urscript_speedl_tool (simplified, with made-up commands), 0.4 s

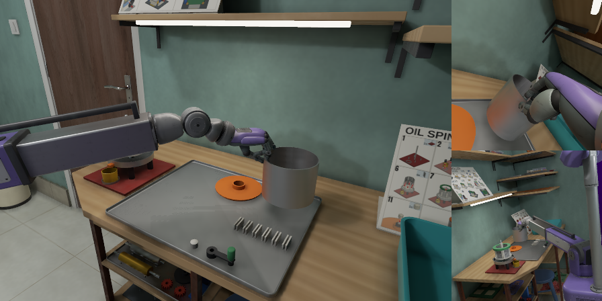R 115 322 697, 46 88 11, 86 -48 20, 0, tips 19 44 120, 22 59 122, 5 55 119, -8 32 78, -18 33 70. Base. Camera 484, 1 39 92, 100 -3 0

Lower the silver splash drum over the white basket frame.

speedl(in_tool([0.108, -0.084, -0.165, 0.00, -0.03, 0.05]), a=5)
rq_move(255)
set_thumb([0.000, 0.000, 0.000])
set_index([0.000, 0.000, 0.000])
set_middle([0.000, 0.000, 0.000])
set_ring([0.000, 0.000, 0.000])
set_little([0.000, 0.000, 0.000])
set_base([0.000, 0.000, 0.000])
